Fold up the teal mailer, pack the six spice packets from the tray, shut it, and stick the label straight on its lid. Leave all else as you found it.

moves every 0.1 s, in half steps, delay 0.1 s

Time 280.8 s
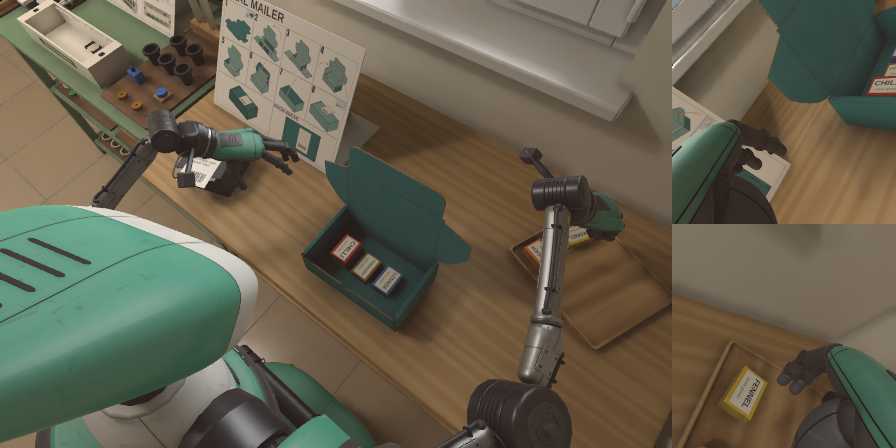C559 R597697354505600494595497531068t515505624i523588625m506588625r491540566l479539560e540659270 L444688388516599505404517476096t516503624i521402626m500381621r488401622l472402606e350683344

R518500529
hold
hold
hold
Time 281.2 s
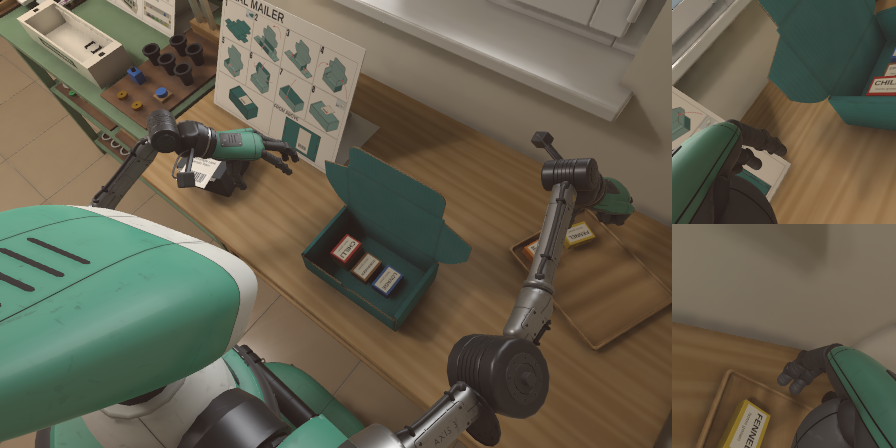C559 R602697361507600495596495529068t515505624i523588625m506588625r491540566l479539560e536654280 L444688389516599505404517476096t516503624i521402626m500381621r488401622l472402606e350683344

R500528500i500499500
R498554500
R498558500
R500548500
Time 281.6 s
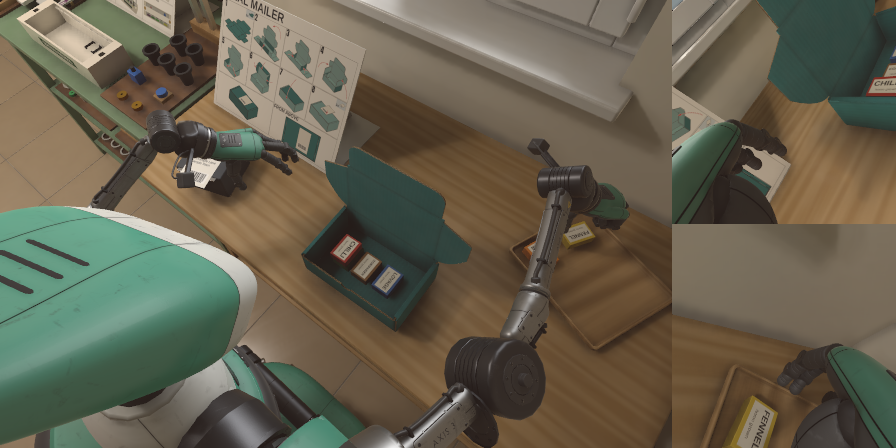C559 R602703361507600495596495529067t515505624i523588625m506588625r491540566l479539560e535656281 L444688388516599505404517476096t516503624i521402626m500381621r488401622l472402606e350683344

R498540500
R498534500
R500520500502500498500
hold
